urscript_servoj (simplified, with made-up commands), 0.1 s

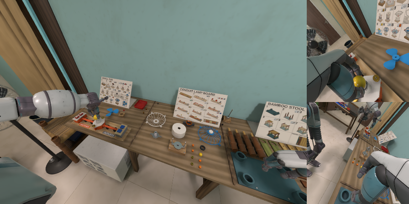R joints 73 85 -76 108 119 -63 -74, 486 -429 1020, 0 0 -100, 8 100 0, 27, tips 21 25 154, 22 91 155, 9 55 92. L joints 86 82 -100 99 45 -74 107, 556 698 937, -1 0 -100, -24 -97 0, 34, tips 22 -31 153, 33 -85 154, 9 -86 154. Torso joints 555. Base. Camera 129 29 1550, 76 27 -60, 34 -94 0
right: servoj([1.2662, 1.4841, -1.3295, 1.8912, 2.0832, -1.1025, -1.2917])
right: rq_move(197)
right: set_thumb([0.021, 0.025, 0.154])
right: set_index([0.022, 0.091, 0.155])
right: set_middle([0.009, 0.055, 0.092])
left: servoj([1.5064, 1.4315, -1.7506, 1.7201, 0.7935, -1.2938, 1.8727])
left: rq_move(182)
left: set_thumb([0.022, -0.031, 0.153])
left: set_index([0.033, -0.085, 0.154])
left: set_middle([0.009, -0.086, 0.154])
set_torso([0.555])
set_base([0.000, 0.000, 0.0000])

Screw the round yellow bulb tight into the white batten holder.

right: servoj([1.2665, 1.4817, -1.3296, 1.8890, 2.0815, -1.1039, -1.2903])
right: set_thumb([0.022, 0.025, 0.154])
left: servoj([1.4741, 1.5282, -1.7419, 1.7582, 0.7449, -0.9654, 1.5101])
left: rq_move(215)
left: set_thumb([0.022, -0.044, 0.150])
left: set_index([0.033, -0.080, 0.153])
left: set_middle([0.008, -0.081, 0.152])
